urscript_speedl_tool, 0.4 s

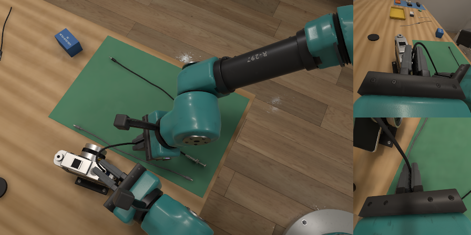R -77 666 204, -60 80 1, -12 -10 99, 3. L -137 578 125, -80 8 60, 60 1 80, 7. Camera 712, 0 93 38, 100 0 0

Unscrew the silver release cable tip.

speedl(in_tool([-0.001, 0.001, 0.000, 0.00, 0.00, 0.00]), a=5) # right
rq_move(255) # right
speedl(in_tool([0.000, 0.000, 0.000, -0.05, 0.00, 0.01]), a=5) # left
rq_move(212) # left
